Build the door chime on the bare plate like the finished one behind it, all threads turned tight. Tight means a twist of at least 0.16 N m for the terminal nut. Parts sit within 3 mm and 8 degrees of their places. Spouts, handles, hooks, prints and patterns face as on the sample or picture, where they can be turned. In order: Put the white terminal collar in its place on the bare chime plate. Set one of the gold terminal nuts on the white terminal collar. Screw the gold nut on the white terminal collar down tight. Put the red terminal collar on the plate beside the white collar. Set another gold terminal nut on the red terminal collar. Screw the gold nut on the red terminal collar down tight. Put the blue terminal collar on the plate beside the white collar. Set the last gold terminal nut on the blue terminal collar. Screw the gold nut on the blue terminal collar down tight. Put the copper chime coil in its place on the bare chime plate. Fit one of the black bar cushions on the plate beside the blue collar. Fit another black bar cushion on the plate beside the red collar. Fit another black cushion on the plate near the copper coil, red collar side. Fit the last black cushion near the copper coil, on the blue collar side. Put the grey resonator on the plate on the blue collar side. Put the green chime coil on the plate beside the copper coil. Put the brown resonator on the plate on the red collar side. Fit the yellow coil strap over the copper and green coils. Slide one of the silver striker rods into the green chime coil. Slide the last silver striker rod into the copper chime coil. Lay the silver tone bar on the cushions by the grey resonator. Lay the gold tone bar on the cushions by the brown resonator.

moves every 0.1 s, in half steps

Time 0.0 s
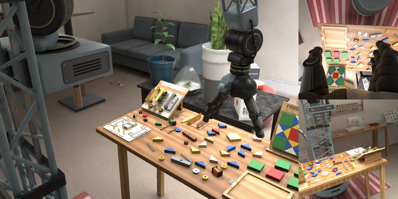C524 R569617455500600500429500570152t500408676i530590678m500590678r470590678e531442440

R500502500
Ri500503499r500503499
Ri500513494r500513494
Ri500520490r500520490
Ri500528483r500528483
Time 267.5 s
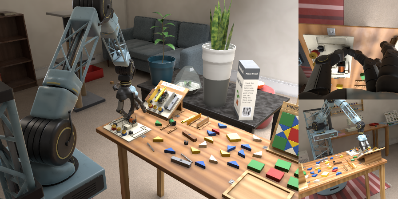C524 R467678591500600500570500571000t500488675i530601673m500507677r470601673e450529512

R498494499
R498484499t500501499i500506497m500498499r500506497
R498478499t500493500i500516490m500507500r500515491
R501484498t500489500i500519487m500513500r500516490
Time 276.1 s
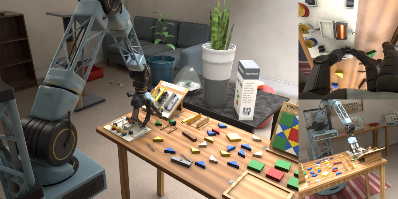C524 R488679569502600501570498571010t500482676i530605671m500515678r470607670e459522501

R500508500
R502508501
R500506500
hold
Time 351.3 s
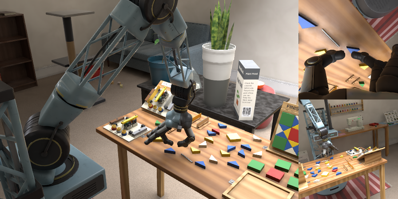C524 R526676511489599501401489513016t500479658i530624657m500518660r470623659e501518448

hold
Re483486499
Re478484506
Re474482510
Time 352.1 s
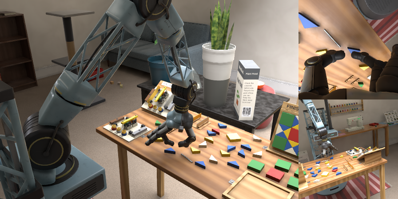C524 R527676510489599500401489508016t500479658i530624657m500518660r470623659e498516452

R532506466500460500500
R542510459501446498500e509500469
R547510453501440498500e507498475
R545510452500440500500e499494487
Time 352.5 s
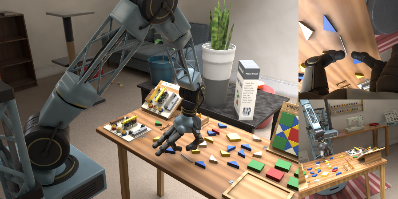C524 R534677503490599498403490476016t500479658i530624657m500518660r470623659e502518447

R540510459500444500500e498494490
R530512472500456500500e496496494
R520516478499476497500
R513516486499490497500
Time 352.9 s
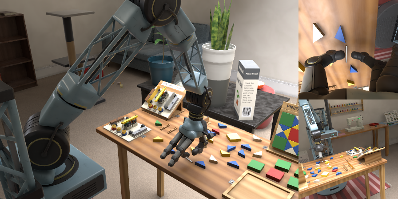C524 R541679496491599495415490448016t500479658i530624657m500518660r470623659e503519447

R505512493
hold
hold
hold
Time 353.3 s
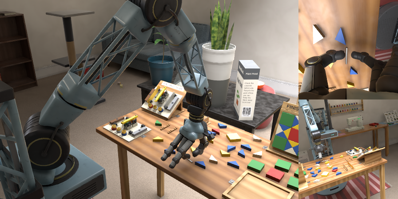C524 R541681495492600495416490447016t500479658i530624657m500518660r470623659e504520447

R503516499
R504530500499500502500
R503538499
R501534498
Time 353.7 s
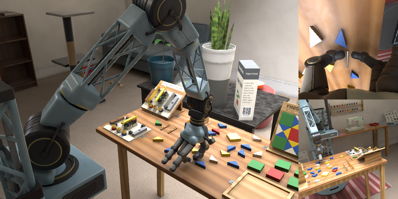C524 R542686495491599494416489447016t500479658i530624657m500518660r470623659e507523448

R500520500
hold
hold
hold
hold
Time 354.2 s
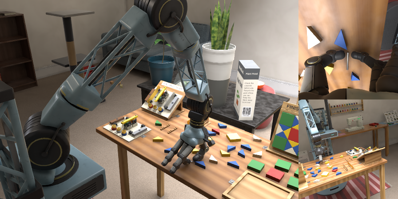C524 R542687495491599494416489447016t500479658i530624657m500518660r470623659e508524449

R500504500
Rt500504500m500496500r500502498
Rt500505500m500495500
Rt500505500m500495500
Rt500504500m500494500
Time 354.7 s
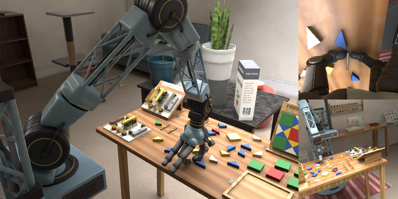C524 R542687495491599494416489447007t500483658i530624657m500514660r470622659e508524449

Rt500504500m500495500
Rt500504500m500494500
Rt500504500
R500504500t500500499m500498498r500502498
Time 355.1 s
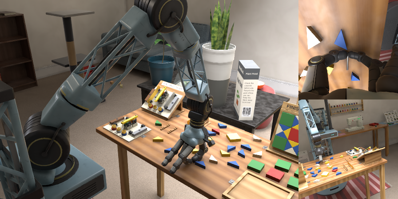C524 R542687495491599494416489447000t500486659i530624657m500510661r470622659e508524449

Rt500501498i500496504m500495496r500499500
Ri500493506r500495504
Rt500503498i500493506m500494497r500494505
Ri500492506r500496503
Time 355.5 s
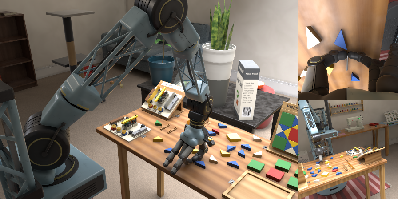C524 R542688495491599494416489447000t500486658i530619662m500509660r470615666e508525449

Ri500492506r500498502
R500504500i500492506r500498501
Ri500492505r500498501
Ri500492505r500499501
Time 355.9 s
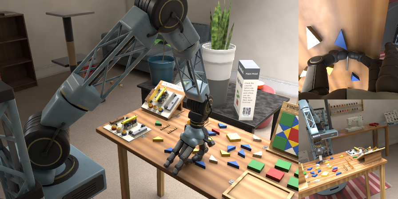C524 R542688495491599494416489447000t500486658i530609669m500509660r470609670e508525449

hold
Rt500503499i500494503
hold
hold
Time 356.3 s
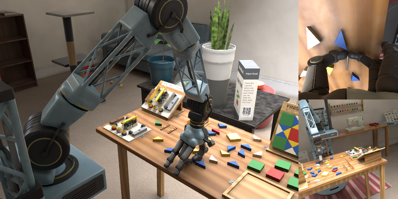C524 R542688495491599494416489447000t500486658i530602673m500509660r470610669e508525449

R500502500
R500498500
R500494500
R497488501
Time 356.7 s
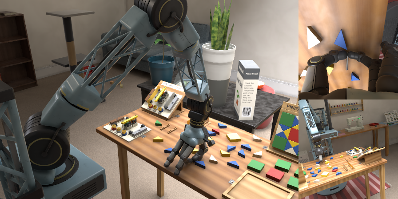C524 R542687495491599494416489447000t500486658i530601673m500509660r470610669e508524449

R492476509
R481466524
R460468552500496500500e473474497
R439480578499490502500e478484514
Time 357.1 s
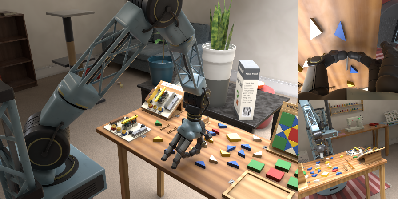C524 R538681500491599494416489447000t500486658i530601673m500509660r470610669e504521449

R425490596498488504500
R420494602498488504500
R417494603499490502500
R420494602499490502500
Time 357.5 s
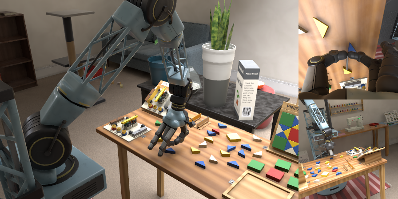C524 R523679519490599492421487440000t500486658i530601673m500509660r470610669e501521459

R419492604499490502500
R419492604499490502500
R420494602499490502500
R421494601499490502500
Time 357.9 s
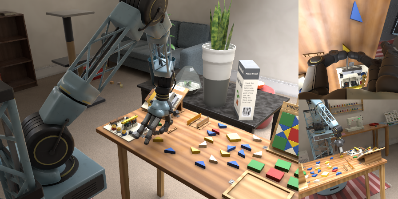C524 R508677537490599491425486436000t500486658i530601673m500509660r470610669e496523472

R424498598500490504500
R431502588501490503500e473512551
R453516562
R471526535
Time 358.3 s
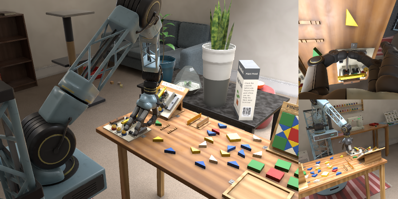C524 R493677557489599489430485431000t500486658i530601673m500509660r470610669e492528484

R493522512500500500500
hold
R500502500
R500502500502500501500
